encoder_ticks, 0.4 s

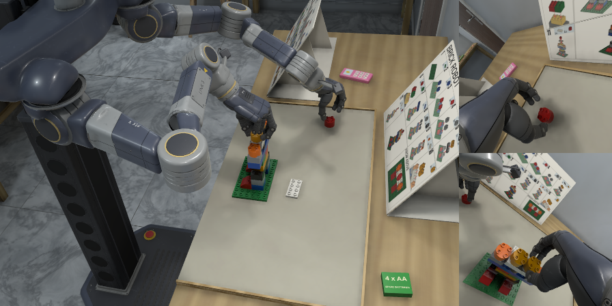R joints 12 87 -86 109 51 -98 93, 431 20 192, 0 0 -100, 100 0 0, 23, tips 15 28 124, 23 66 125, 5 66 125, -10 42 56, -22 42 51. L joints 40 71 -92 75 35 -86 95, 593 302 57, 0 0 -100, -56 -83 0, 44, tips 15 -17 124, 24 -76 125, 6 -76 125, -10 -40 66, -21 -39 60. Torso joints 552. Base. Camera 667 -897 976, -24 71 -67, 97 24 -9
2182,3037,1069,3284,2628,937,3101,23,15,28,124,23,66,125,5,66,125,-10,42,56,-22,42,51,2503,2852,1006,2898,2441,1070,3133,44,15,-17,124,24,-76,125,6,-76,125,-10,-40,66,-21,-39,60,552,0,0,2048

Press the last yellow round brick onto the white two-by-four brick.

2184,3020,1050,3282,2609,949,3104,8,18,60,111,21,50,120,5,49,118,-10,42,57,-21,42,51,2500,2852,1007,2894,2442,1071,3131,44,15,-17,123,24,-77,125,6,-76,125,-10,-40,66,-21,-40,59,551,0,0,2048
